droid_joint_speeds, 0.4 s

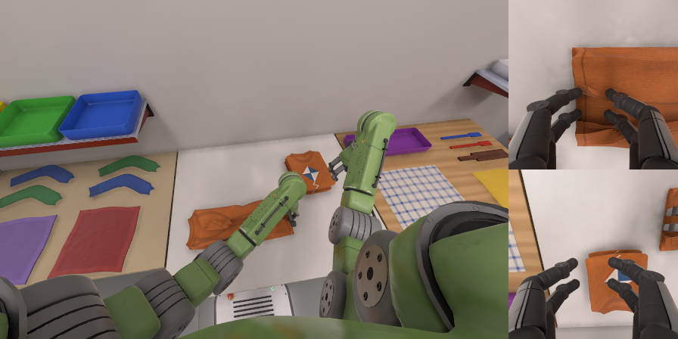R joints 30 -7 70 51 117 152 -3, 463 -416 985, 0 0 -100, 0 100 0, 44, tips 18 -30 147, 18 30 146, -18 30 146, -18 -30 147. L joints -51 15 18 67 43 -124 6, 380 -172 838, 0 0 -100, -4 100 0, 33, tips 18 25 147, 18 -24 146, -18 -25 147, -18 25 147. Torso joints 771. Base. Head -8 55. Camera 104 -12 1607, 57 -8 -82, -14 -99 0

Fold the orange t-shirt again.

[0.00, 0.00, 0.00, 0.00, 0.00, 0.00, 0.00, 0.65, 0.000, 0.000, 0.000, 0.000, 0.000, 0.000, 0.000, 0.000, 0.000, 0.000, 0.000, 0.000, 0.00, 0.00, 0.00, 0.00, 0.00, 0.00, 0.00, 0.98, 0.000, -0.034, -0.012, 0.000, 0.046, -0.016, 0.000, 0.048, -0.015, 0.000, -0.045, -0.015, 0.000, 0.000, 0.000, 0.000, 0.00, 0.00]
